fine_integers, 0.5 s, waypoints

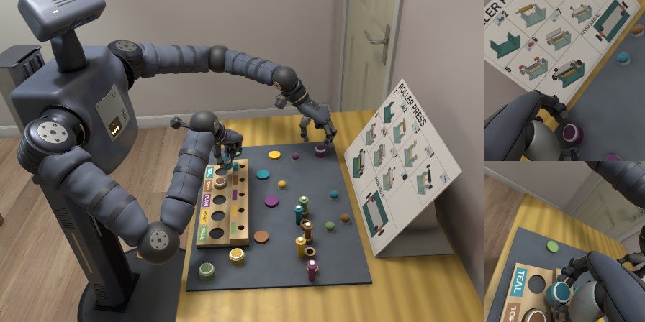R 398 57 95, 0 0 -100, 24 97 0, 31, tips 15 24 124, 23 70 125, 6 69 125, -10 43 56, -22 41 51. L 657 205 72, -1 0 -100, -98 21 1, 47, tips 15 -16 124, 24 -77 125, 6 -77 125, -10 -40 66, -22 -39 60. Base. Camera 679 -893 848, -19 77 -61, 98 17 -9
39780,5651,9528,3849,31162,-62,3086,1528,2386,12416,2344,7013,12513,608,6931,12471,-992,4282,5587,-2179,4135,5085,65739,20525,7241,19694,-24381,-36,4659,1463,-1576,12399,2382,-7726,12511,631,-7744,12483,-1012,-4039,6592,-2156,-3881,5988,0,0,0

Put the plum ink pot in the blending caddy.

37301,7921,5779,2575,31257,3,1600,1665,4260,11944,2277,6004,12289,608,6131,12271,-1024,4223,5613,-2106,4054,5153,67279,21685,5705,20381,-23932,26,4681,1471,-1563,12400,2375,-7707,12508,628,-7750,12479,-1013,-4038,6594,-2134,-3879,5951,-4,0,3
